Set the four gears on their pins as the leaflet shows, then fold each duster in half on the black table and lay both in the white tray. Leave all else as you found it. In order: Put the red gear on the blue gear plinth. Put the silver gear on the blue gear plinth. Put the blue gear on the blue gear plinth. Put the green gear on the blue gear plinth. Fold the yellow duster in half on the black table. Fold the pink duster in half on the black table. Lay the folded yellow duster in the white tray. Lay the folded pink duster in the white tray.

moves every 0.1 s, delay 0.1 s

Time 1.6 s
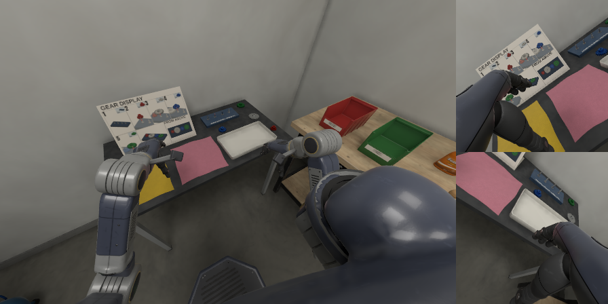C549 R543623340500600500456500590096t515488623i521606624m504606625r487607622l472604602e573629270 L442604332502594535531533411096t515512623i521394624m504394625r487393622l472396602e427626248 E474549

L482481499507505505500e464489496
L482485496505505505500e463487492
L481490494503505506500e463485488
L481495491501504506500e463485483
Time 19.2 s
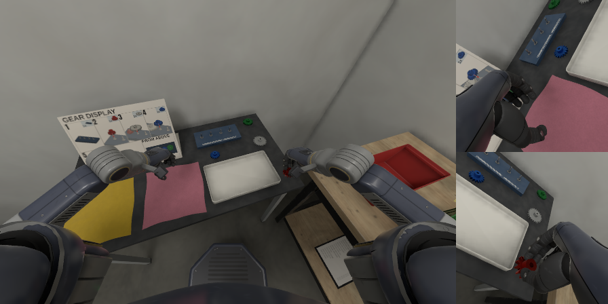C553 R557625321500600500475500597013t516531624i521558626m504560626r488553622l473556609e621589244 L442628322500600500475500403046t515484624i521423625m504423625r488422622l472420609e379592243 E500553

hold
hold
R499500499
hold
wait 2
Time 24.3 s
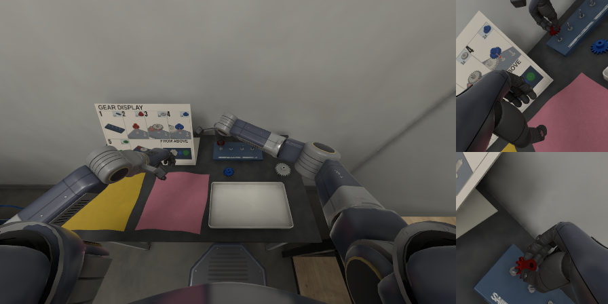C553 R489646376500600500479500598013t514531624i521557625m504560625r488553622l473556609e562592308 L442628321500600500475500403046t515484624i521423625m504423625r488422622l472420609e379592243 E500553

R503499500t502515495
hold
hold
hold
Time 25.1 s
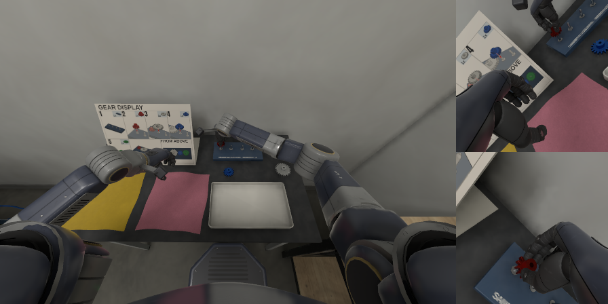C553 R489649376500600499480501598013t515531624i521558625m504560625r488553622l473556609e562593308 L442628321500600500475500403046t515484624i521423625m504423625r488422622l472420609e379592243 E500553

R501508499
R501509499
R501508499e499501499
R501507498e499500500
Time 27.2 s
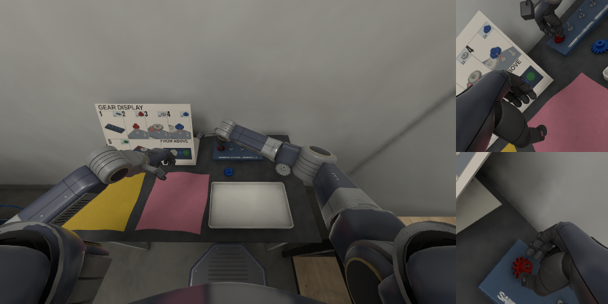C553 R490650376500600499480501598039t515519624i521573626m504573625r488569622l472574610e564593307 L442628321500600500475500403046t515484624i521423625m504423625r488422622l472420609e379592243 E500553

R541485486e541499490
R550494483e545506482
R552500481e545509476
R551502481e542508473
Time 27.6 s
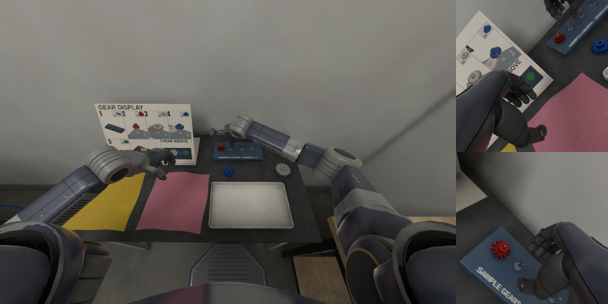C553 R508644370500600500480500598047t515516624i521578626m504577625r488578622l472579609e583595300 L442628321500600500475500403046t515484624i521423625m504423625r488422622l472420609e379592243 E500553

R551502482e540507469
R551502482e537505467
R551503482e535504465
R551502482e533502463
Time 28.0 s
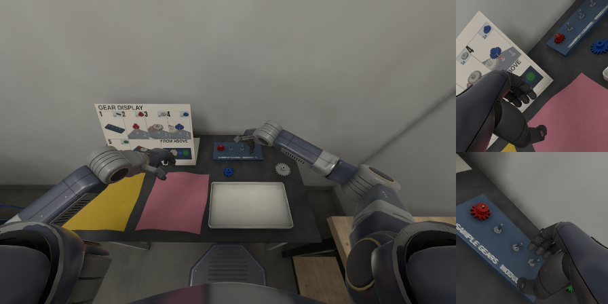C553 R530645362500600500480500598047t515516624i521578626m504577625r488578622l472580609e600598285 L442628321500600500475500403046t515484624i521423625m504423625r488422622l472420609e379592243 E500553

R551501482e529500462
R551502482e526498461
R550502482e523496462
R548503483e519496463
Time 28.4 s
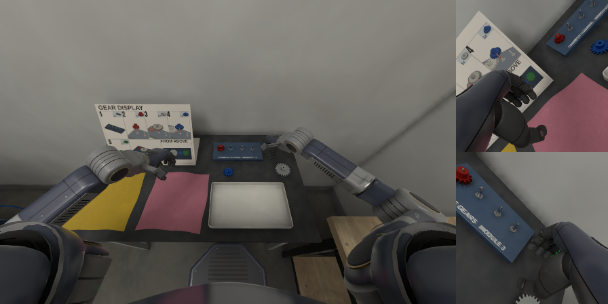C553 R553646354500600500480500598047t515516624i521578626m504577625r488578622l472580609e612598268 L442628322500600500475500403046t515484624i521423625m504423625r488422622l472420609e379592243 E500553

R542507485e514497467
R527515490e506501478
R513520495e500506489
R504514498
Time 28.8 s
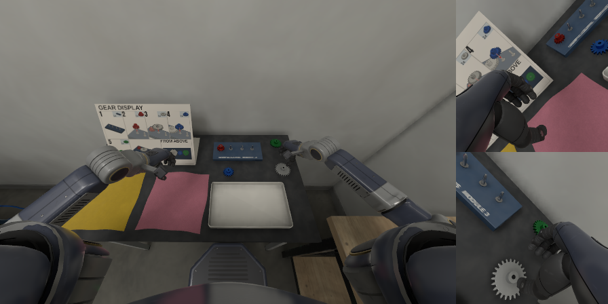C553 R567651349499600500480500598047t515516624i521578626m504577625r488578622l472580609e615598257 L442628322500600500475500403046t515484624i521423625m504423625r488422622l472420609e379592243 E500553

R501504499501500499500
hold
R499499499500500500500
hold
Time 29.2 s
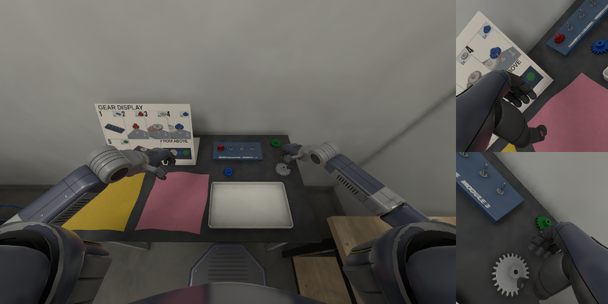C553 R568653349500600500480500598047t515516624i521578626m504577625r488578622l472580609e615599256 L442627322500600500475500403046t515484624i521423625m504423625r488422622l472420609e379592243 E500553

R500501499t500505500i500495500m500496500r500496500l500497500
R500505493t500506500i500494500m500495500r500495500l500496500
R499509488t500506500i500494500m500495500r500495500l500496500
R499509491t500505500i500493500m500495500r500494500l500496500
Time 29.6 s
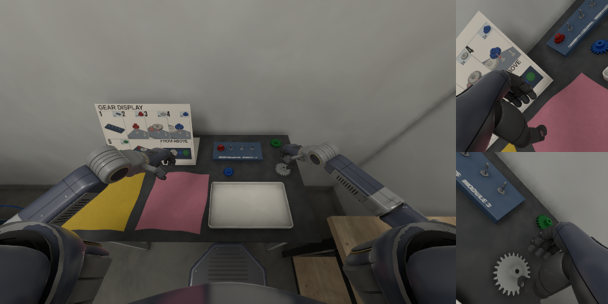C553 R568655347500600500480500598038t515520624i521573626m504573625r488574622l472576609e614600254 L442628322500600500475500403046t515484624i521423625m504423625r488422622l472420609e379592243 E500553

R499510496t500504500i500493500m500495500r500494500l500496500
R500511499t500504500i500493500m500495500r500494500l500496500
R500512500t500504500i500493500m500495500r500494500l500495500
R500510500t500504500i500493500m500495500r500494500l500495500
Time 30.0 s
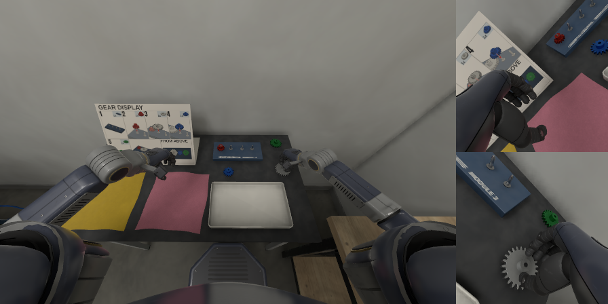C553 R568660346500600500480500598026t515525624i521565626m504567625r488567622l472571609e613603253 L442627322500600500475500403046t515484624i521423625m504423625r488422622l472420609e379592243 E500553

R500507499t500505500i500493499m500495500r500494500l500495500
Rt500505500i500499499m500495500r500494500l500494500
Rt499500500m500495500r500494500l500494500
Rt500499500m500495500r500494500l500494500
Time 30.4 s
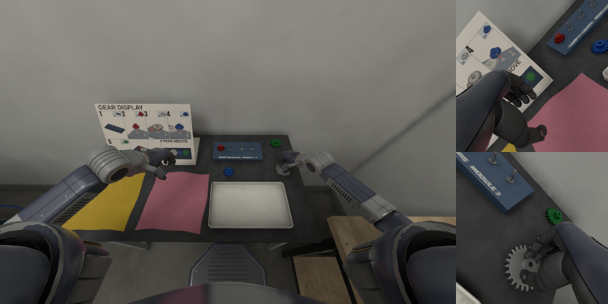C553 R568663346500600500479500598017t515529625i522561626m504561626r488559622l472564609e612603253 L442627322500600500475500403046t515484624i521423625m504423625r488422622l472420609e379592243 E500553

Rt500504499i499497499m500499499l500493500
Rt501512497i499494499m501499499
Rt501514496i499493498m501498498
Rt501512497
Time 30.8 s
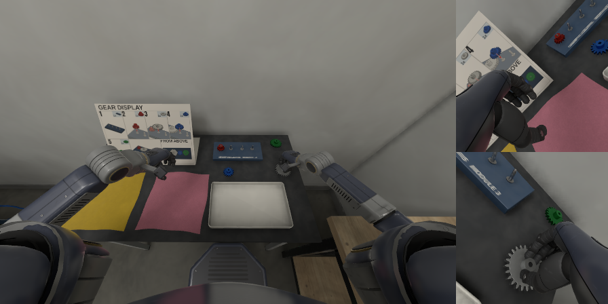C553 R568663346500600500480500598015t515530624i521560625m504560625r488554622l472557609e612603253 L442627322500600500475500403046t515484624i521423625m504423625r488422622l472420609e379592243 E500553

Ri500493498m500496498
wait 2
R500496499
R500492499
R500485499
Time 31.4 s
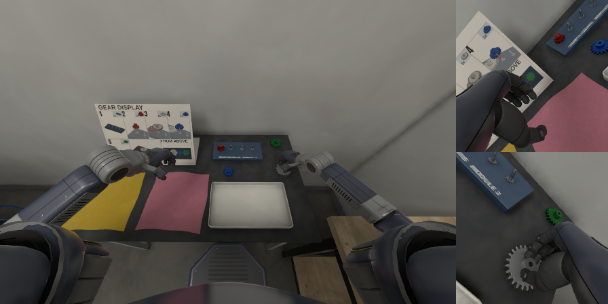C553 R568662346500600500480500598015t515531624i521560626m504560625r488554622l472556609e613603253 L442627322500600500475500403046t515484624i521423625m504423625r488422622l472420609e379592243 E500553

R499477499e507488504
R498467500t501512497e509484508
R493462503t501513496i499492497e507484513
R478471509t501515496i499491497e499491524
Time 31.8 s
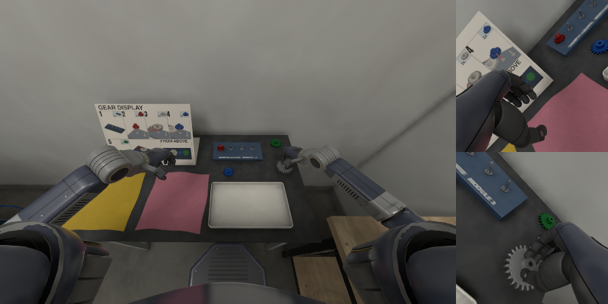C553 R567650346500600500480500598014t515531624i521560626m504560625r488554622l472556609e616597256 L442627322500600500475500403046t515484624i521423625m504423625r488422622l472420609e379592243 E500553

R464483516i499490497m500496499e490498536
R457493519e484502541
R455499520t501515495m500495498e479503542
R454501520e476503540
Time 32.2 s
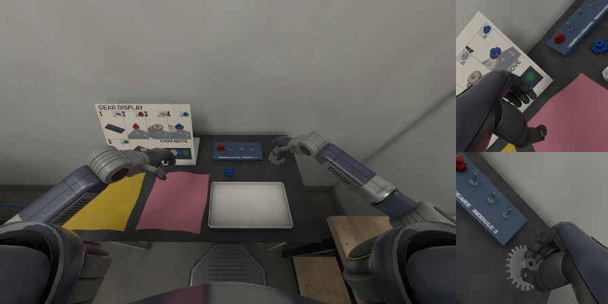C553 R552644354500600500479500598014t515532624i521561626m504560626r488554622l472556609e609597273 L442628322500600500475500403046t515484624i521423625m504423625r488422622l472420609e379592243 E500553

R454500519e473501539
R455500519e471499537
R456500520e468498535
R455501520e466497533
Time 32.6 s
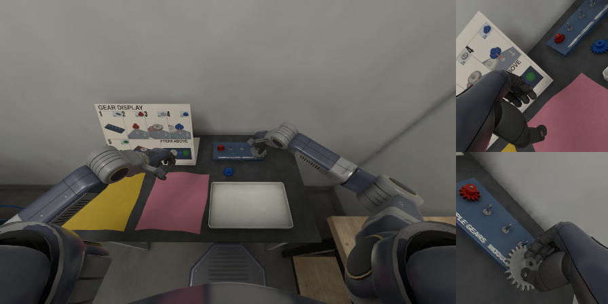C553 R531645363500600499480501598014t515532624i521561626m503560625r488554622l472556609e596597289 L442628322500600500475500403046t515484624i521423625m504423625r488422622l472420609e379592243 E500553

R456501520e464495531
R459500518e465495526
R462500516e466494522
R469500513e471494517
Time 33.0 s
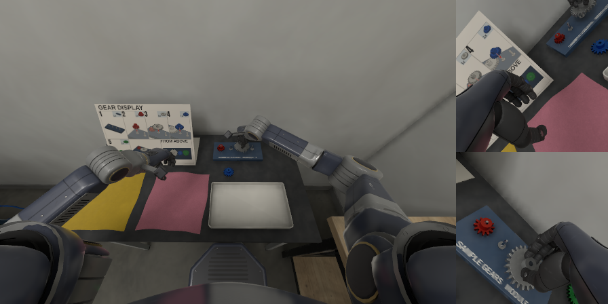C553 R512646372500600499480501598014t515532624i521561626m503560625r488554622l472556609e580594301 L442628321500600500475500403046t515484624i521423625m504423625r488422622l472420609e379592243 E500553

R477499510
R488499505
R497499501
hold
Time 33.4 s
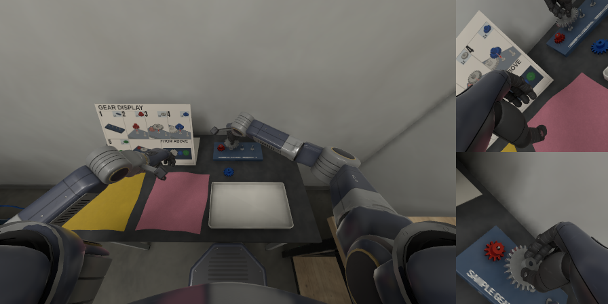C553 R504646376501600500480501598014t515532624i521561626m503560625r488554622l472556609e574593305 L442628321500600500475500403046t515484624i521423625m504423625r488422622l472420609e379592243 E500553

hold
R501501498501502502500
R501503498502504503500
R501503498502505504500
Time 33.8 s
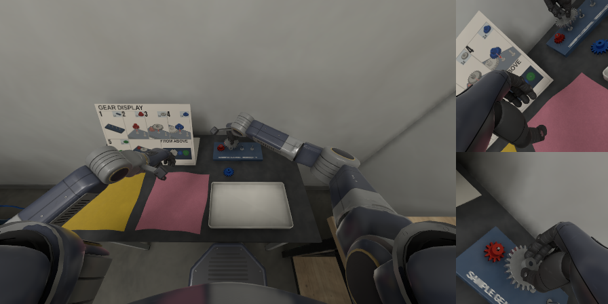C553 R503647376499600501482499598014t515532624i521561626m503560625r488554622l472556609e574595304 L442628321500600500475500403046t515484624i521423625m504423625r488422622l472420609e379592243 E500553

R502504498502505503500t501514496i499489496
R502505499502504502500
R501507499
R500508499500500500500
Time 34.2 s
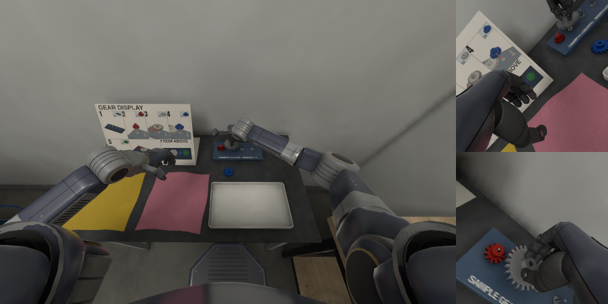C553 R504649376495600504488496599014t515531624i521560626m503560625r488554622l472556609e575598302 L442628321500600500475500403046t515484624i521423625m504423625r488422622l472420609e379592243 E500553

R500509499
R501508499
R501507499
R501507499i500489496m501496499
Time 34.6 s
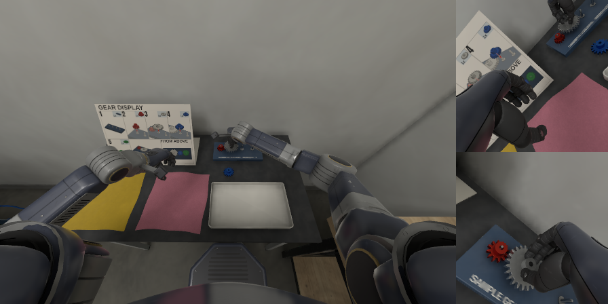C553 R504653376495600503488496599014t515531624i521560626m503560625r488554622l472556609e574599301 L442628321500600500475500403046t515484624i521423625m504423625r488422622l472420609e379592243 E500553

R501507498
R501506499
R501504499
R501502499
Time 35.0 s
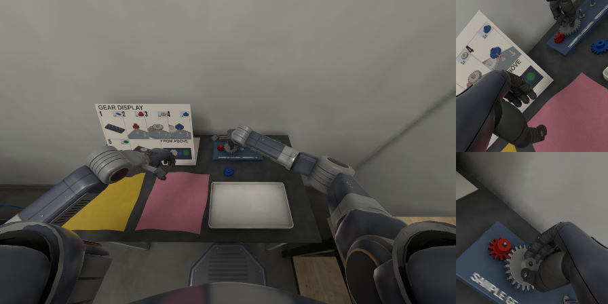C553 R503656376495600503488496599014t515531624i521560625m504560626r488554622l472556609e573600301 L442628321500600500475500403046t515484624i521423625m504423625r488422622l472420609e379592243 E500553

hold
hold
R501499499t500507498i499495498m500498499 L515504504
R501497499t501500500i500499500m500499500 L530509509500499500500
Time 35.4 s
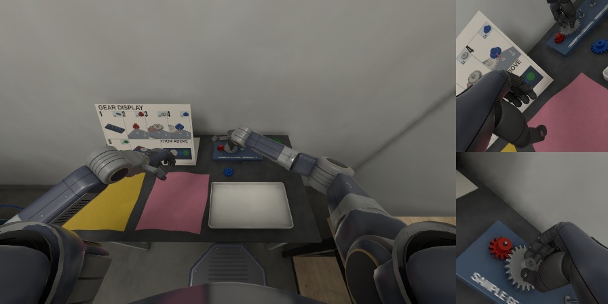C553 R504657376495600503488496599014t515531624i521560625m504560626r488554622l472556609e573600301 L442628322500600500476500403046t515484624i521423625m504423625r488422622l472420609e380593246 E500553

R501497499t500498500i500501500m500501500r500502500l500502500e501496503 L540512513
R501496499t500497500i500502500m500503500r500503500l500503500 L545513515500499500500
R501494499t500497500i500503500m500504500r500505500l500505500 L548514516
R502491498t500493500i500508500m500509500r500512500l499511500 L548514515501499500500e531513547
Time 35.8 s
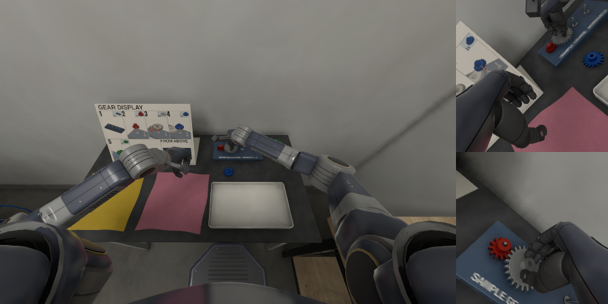C553 R503655376495600503488496599019t515528624i521562626m504563626r488556622l472559609e574599301 L460634328500600499477499403046t515484624i521423625m504423625r488422622l472420609e389600266 E500553

R503482499t500487500i500514500m500514500r500516500l500520500 L548514515501498500500e534510544
R506473500499500500500t500490500 L548514516e537509540
R522475504499500499500r500511500 L548515516501499500500e539508535
R537484508m500502499 L547515515501499500500e540506531
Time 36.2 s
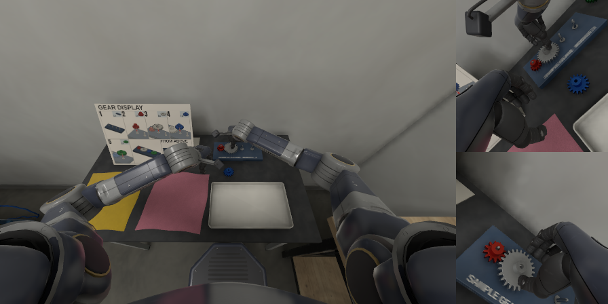C553 R506647376495600503488497599044t515517625i521576626m504576626r488572622l472578610e578595302 L481640336500600499479499402046t515484624i521423625m504423625r488422622l472420609e405604285 E500553

R546492510499500499500 L544516514e538504525
R549499510499501499500 L539517512501499499500e534504519
R550502510 L524521508e522506508
R549502510500500499500 L510522503500499499500e510507499
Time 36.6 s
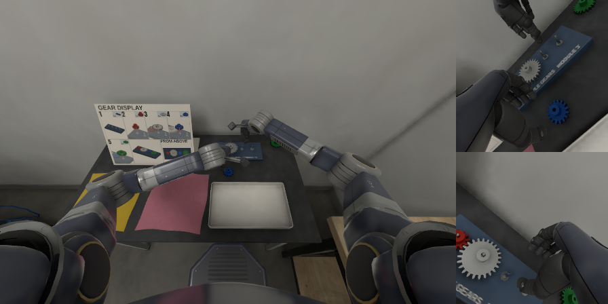C553 R526645381497600502489498599046t515516625i521577626m504577625r488577622l472579609e588594297 L499648342500600500480500402046t515484624i521423625m504423625r488422622l472420609e419606293 E500553

R548501510 L502514500
R548501510499500499500 L499504499501500500500
R548501510
R548501511500501499500e511494495
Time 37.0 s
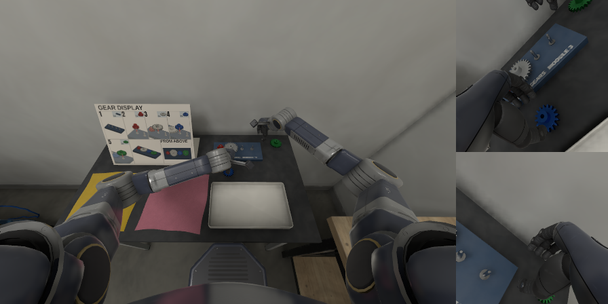C553 R548646386498600501488499599046t515516625i521577626m504577625r488577622l472579609e595593292 L501654342500600500481500402046t515484624i521423625m504423625r488422622l472420609e420608292 E500553

R545504510500501499500e508494497
R539508508499500499500
R524514505500500499500
R510519502
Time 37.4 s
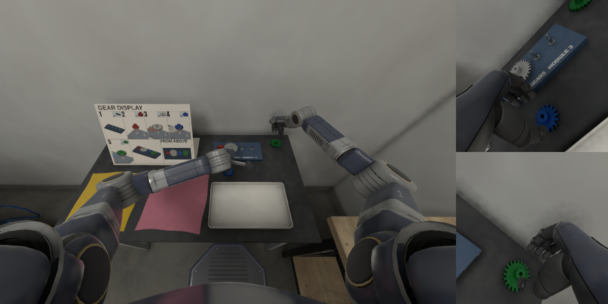C553 R567649390499600500489500599046t515516625i521577626m504577625r488577622l472579609e597593291 L500654342500600500481500402046t515484624i521423625m504423625r488422622l472420609e420608292 E500553

R502513499500500499500
hold
R499499499
hold
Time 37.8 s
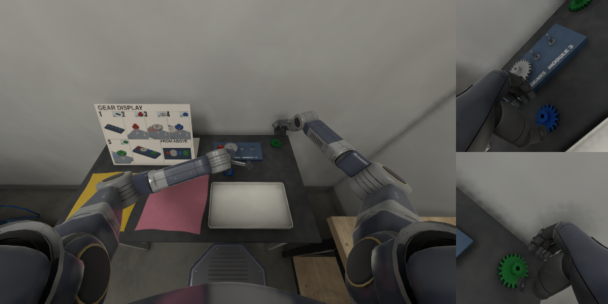C553 R568654390500600500489500599046t515516625i521577626m504577625r488577622l472579609e597594290 L501654342500600500481500402046t515484624i521423625m504423625r488422622l472420609e420608292 E500553

R499500498t500506500i500495500m500496500r500495500l501497500 L499501499t500496500i500504500m500504500r500504500l500503500
R498508496i500494500m500495500l501496500 L498508500t500495500r500505500l500504500
R497516495t500506500i500494500m500495500r500494500l500496500 L497516500i500504500m500504500r500505500l500504500
R497518496t500505500i500494500m500495500r500494500l500496500 L497518499t500496500i500504500m500504500r500505500l500504500
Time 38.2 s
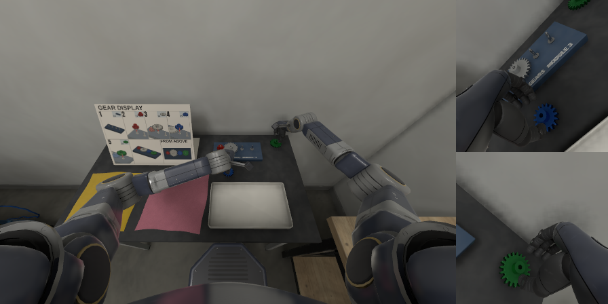C553 R568657389500600500489500599035t515522625i521571626m504573625r488572622l473576609e596596290 L500657343500600500481500402038t515480624i521427625m504427625r488427622l472423609e420609291 E500553

R499514498t500504500i500494500m500495500r500494500l500496500 L499515499t500497500i500504500m500504500r500505500l500504500
R500510499t500504500i500493500m500495500r500494500l500496500 L500510499t500497500i500504500m500504500r500505500l500504500
R499506499t500505500i500493500m500495500r500494500l500496500 L500506499t500497500i500504500m500504500r500505500l500505500
Rt500505500i500493500m500495500r500494500l500495500 Lt500497500i500504500m500504500r500505500l500505500
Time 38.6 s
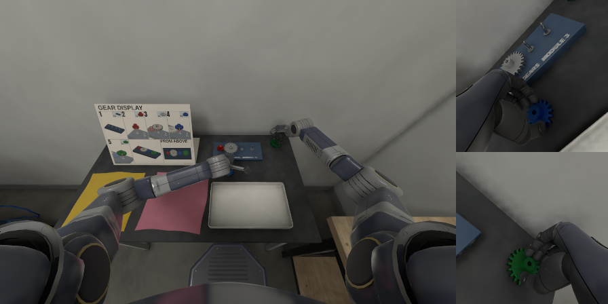C553 R568663389500600500489500599023t515527625i521563626m504566625r488565622l472571609e594598290 L500663343500600500481500402030t515476624i521432625m504432625r488433622l472429609e420611289 E500553

Rt500505500i500493500m500495500r500494500l500495500 Lt500496500i500504500m500504500r500505500l500505500
Rt500505500i500498499m500495500r500494500l500494500 L499500499i500504500m500504500r500505500l500505500
Rt500500499m500495500r500494500l500494500 Lt500496500i500504500m500504500r500505500l500506500
Rt500500499m500495500r500494499l500494500 Lt499496500i500504500m500504500r500505500l500506500
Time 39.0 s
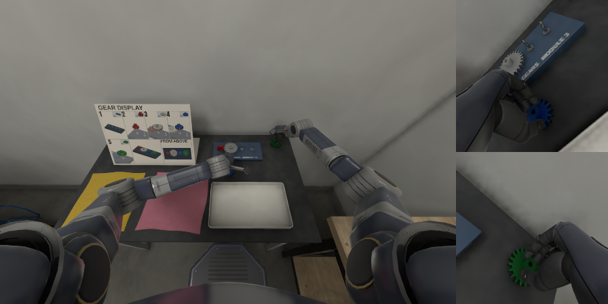C553 R568663389500600500489500599017t515530625i522561626m504561625r488557622l472563609e594598290 L500663343500600500481500402022t516473624i521437625m504437625r488439622l472435610e420611289 E500553

Rt500505499i499495499m500500499r500497499l500493500 Lt499495500i500504500m500504500r500505500l500506500
Rt501512498i499493499m500500499 Lt500495500i500499500m500504500r500505500l501506500
Rt501515497i499492498m500499499 Lt500499500i500499500m500505500r500505500l501506500
Lt500494498i500504499m500501499r500501500l500501500
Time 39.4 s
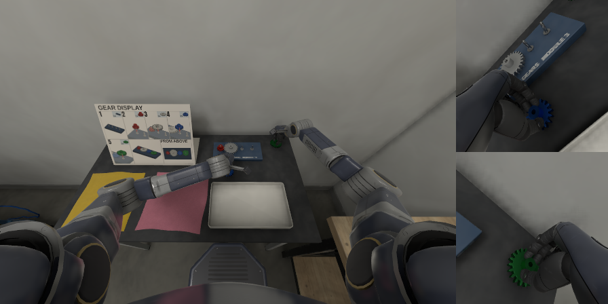C553 R568663389500600500489500599015t515531625i521560626m504561625r488554621l472557610e594598290 L500663343500600500481500402018t515471625i521437626m504440626r488446622l473443610e420611289 E500553

R500499499m501497499 L500500499t501488496i500508498m500502498r500499500
R500496499i500491497 L500497499t501483495i500510498m500503498
R500491499e503494502 L500492499t501487496i499507498
R500479499e507489503 L499485499i499508498e498493506
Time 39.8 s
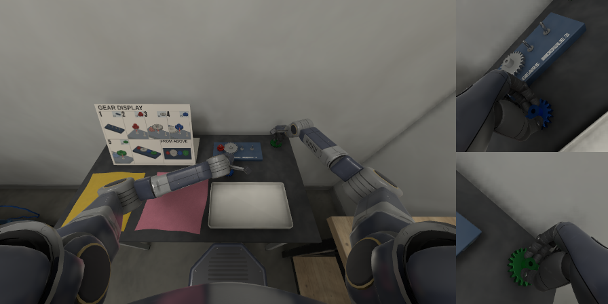C553 R568661389500600500489500599014t515531625i522560626m504561625r488554621l472556609e595597289 L500661342500600500481500402015t515468624i521438626m504439625r488445622l472442610e420611289 E500553

R499467497500499500500t502513496i499491497m500496498 L499477499500501500500t501491498i499507498e497490509
R497458490500497500500t502514495 L501467501500502500500e498487512
R496457480500497500500t502516495i499490497m500495498 L504462506500502500500e502484515
R494467466500497500500t502517495i499489496 L511472520500503500500e511482520
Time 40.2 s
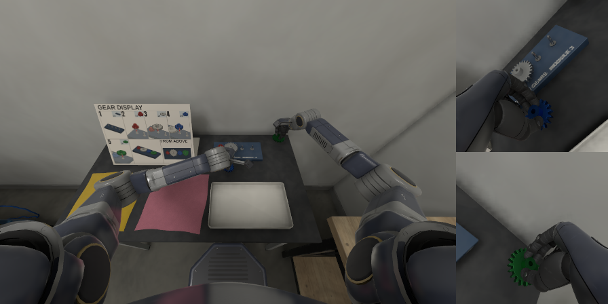C553 R567645385500600500486500599014t515532624i522560626m504561625r487554621l472556609e602592287 L501648344500600500479500402015t515469624i521438626m504439625r488445622l472442610e420605294 E500553

R493478454500497500500t502516495 L519485533500503500500e521482523
R492485449499498500500 L524495540500503500500t501489497e528483522
R492486448499498500500 L525500541t501487496i500508497e531484519
R491487448499497500500 L522502539501502499500t501486496i500509497m500505498
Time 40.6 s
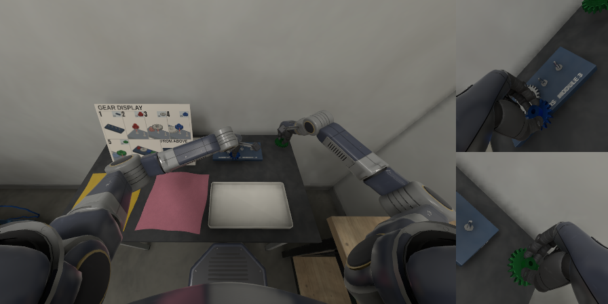C553 R564637364500600501483499598014t515532624i522560626m504561625r487554621l472556609e611594272 L510645361500600499475499403015t515469624i521439626m504439625r488445622l472442610e431598304 E500553

R490487448499497500500 L520501536501502499500t502485496
R490486448499497500500e510504469 L516501530501502500500i499509497
R491486447499497500500e510501468 L512501522m501505498
R491486448499497500500e508500468 L506500512501501499500
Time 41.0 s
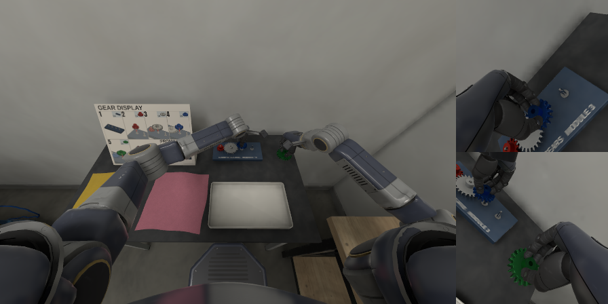C553 R560631342500600501478499598014t515532624i522560626m504561625r487554621l472556609e616595257 L518646374500600499472499404014t515468624i522439626m504439625r488445622l472442610e443593308 E500553

R490487450e506500470
R491489456499498500500 Lt502488496i499508497
R493491465499498500500 Lt501491497i499507498m500504498
R496494480
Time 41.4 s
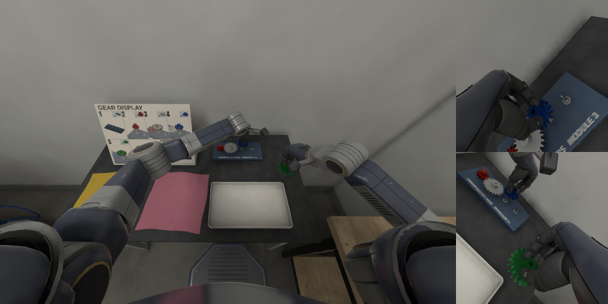C553 R557626323500600501476499597014t515532624i522560626m504561625r487554621l472556609e618596245 L519646376500600500471500404015t515469624i521439625m504440625r488445622l472442610e443593308 E500553

R498498493
hold
hold
hold
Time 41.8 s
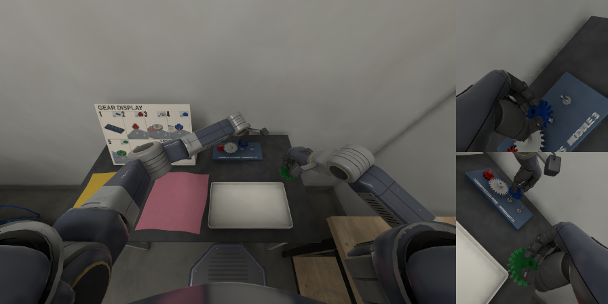C553 R557626321500600500475500597014t515532624i522560626m504561625r487554621l472556609e618596243 L519646375500600500471500404015t515469624i521439626m504440625r488445622l472442610e443593308 E500553

hold
R498499498 L498499499
R497499498 L497499499
hold
hold
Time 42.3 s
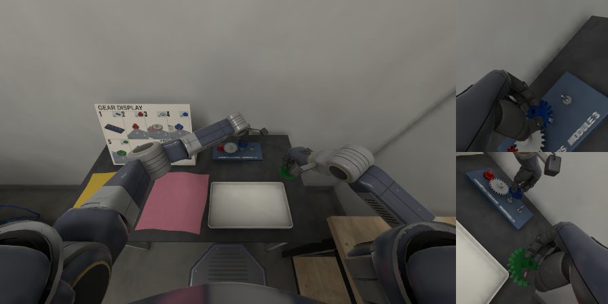C553 R556626321500600500475500597014t515532624i522560626m504561625r487554621l472556609e617596244 L518646375500600500471500404015t515469624i521439626m504440625r488445622l472442610e443593308 E500553

hold
Rt503516495 L499501499500504499500
L498503499500507497500
L496504499500509497500
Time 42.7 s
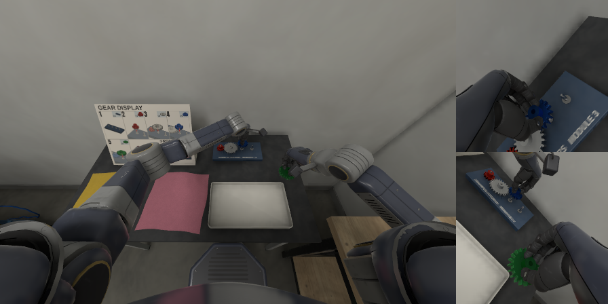C553 R556626321500600500475500597014t515532624i522560626m504561625r487554621l472556609e617596244 L518647375502600500466500406015t515469624i521439626m504440625r488445622l472442610e441594308 E500553

L497504499500509497500
L498504499500505498500
L499506499
L500508499
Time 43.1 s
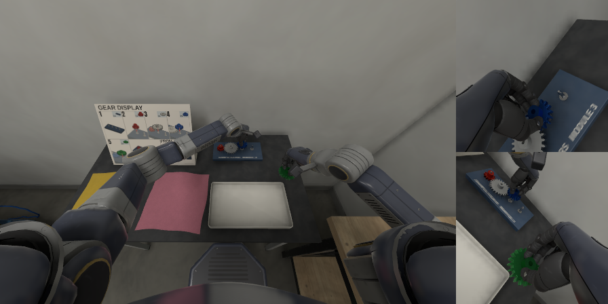C553 R556626321500600500475500597014t515532624i522560626m504561625r487554621l472556609e618596244 L518649375505600499458501409015t515469624i521439626m504440625r488445622l472442610e439596306 E500553

L499509499
L499508499
L499507498
L499507498
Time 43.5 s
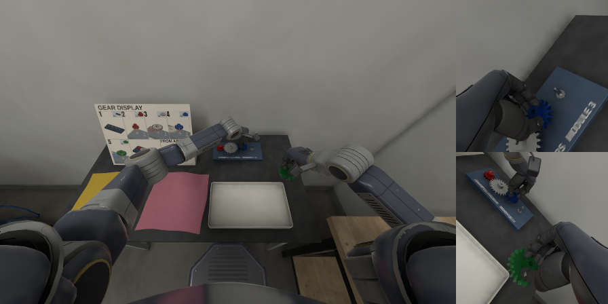C553 R556626321500600500475500597014t515532624i522560626m504561625r487554621l472556609e618596244 L518653375505600499458501409015t515469624i521439626m504440625r488445622l472442610e440597306 E500553

L498507499e501499501
L499506499
L499504499
hold
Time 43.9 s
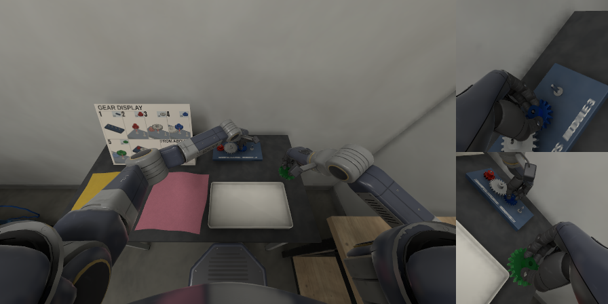C553 R556625321500600500475500597014t515532624i522560626m504561625r487554621l472556609e617596244 L518656375505600499458501409015t515469624i521439626m504440625r488445622l472442610e440597306 E500553

L499500499
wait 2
R499499499 L499499499t501495499i500503499m500501500
L499498499t501500500i500500501m500501500
L499497499t500502500i500498500m500499500r500498500l500498500
R498499500 L499496499t500503500i500498500m500497500r500497500l500497500
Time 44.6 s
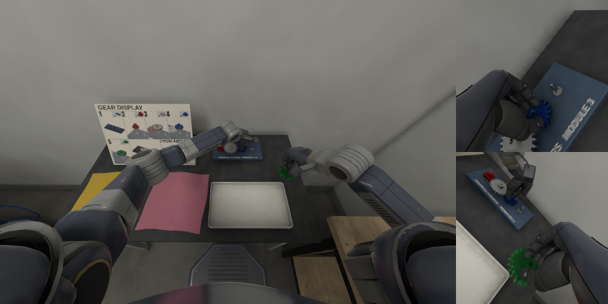C553 R556625321500600500475500597014t515532624i522560626m504561625r487554621l472556609e618596244 L518656375505600499458501409017t515470624i521438626m504439625r488445622l472442610e440597306 E500553

R495502507 L499494499t500503499i500496499m500496499r500495500l500495500
R491506517 L499491499t500507500i500492500m500491500r500490500l501491500
R486509527 L498482498t500512500i500487499m500486500r500480500l500482500
R483512534500501500500e491504538 L494472496500499500500i500489500
